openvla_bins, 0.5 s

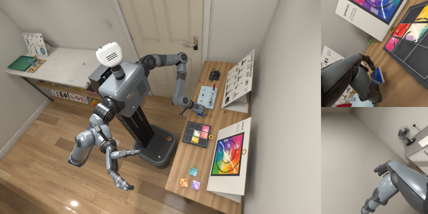R -98 220 559, 96 11 -26, -22 86 -46, 96, tips 17 -13 122, 29 106 123, 6 107 125, -18 107 121. L 313 45 1232, 37 25 89, -88 -20 42, 25, tips 17 -18 108, 27 -75 109, 6 -44 63, -13 -42 57. Base. Camera 1120, -19 -56 -81

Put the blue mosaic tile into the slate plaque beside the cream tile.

128 128 128 128 128 128 255 128 128 128 128 128 128 128 128 128 128 128 128 146 147 96 141 169 187 27 128 128 128 128 128 128 128 128 128 128 128 128 128 128 128
